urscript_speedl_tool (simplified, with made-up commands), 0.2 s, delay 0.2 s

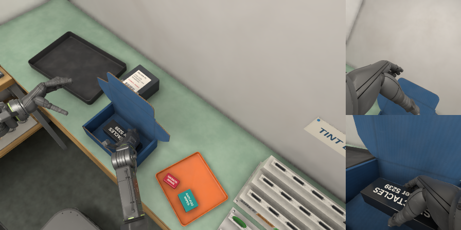R -140 950 421, -45 82 34, 60 -1 80, 75, tips 13 -5 104, 17 82 106, 3 82 105, -10 82 102, -21 91 84. L -270 618 401, 96 28 7, -2 28 -96, 81, tips 13 10 103, 18 -89 104, 3 -89 105, -11 -90 102, -24 -88 86. Base. Camera 981, 7 87 49, 100 -7 0

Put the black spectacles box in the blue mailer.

right: speedl(in_tool([0.077, -0.003, -0.130, 0.01, -0.07, -0.06]), a=5)
right: rq_move(0)
right: set_thumb([0.000, 0.000, 0.000])
right: set_index([0.000, 0.008, 0.000])
right: set_middle([0.000, 0.000, 0.000])
right: set_ring([0.000, 0.000, 0.000])
right: set_little([0.000, 0.000, 0.000])
left: speedl(in_tool([0.000, 0.000, 0.000, 0.00, 0.00, 0.00]), a=5)
left: rq_move(0)
left: set_thumb([0.000, 0.000, 0.000])
left: set_index([0.000, 0.000, 0.000])
left: set_middle([0.000, 0.000, 0.000])
left: set_ring([0.000, 0.000, 0.000])
left: set_little([0.000, 0.000, 0.000])
set_base([0.000, 0.000, 0.00])
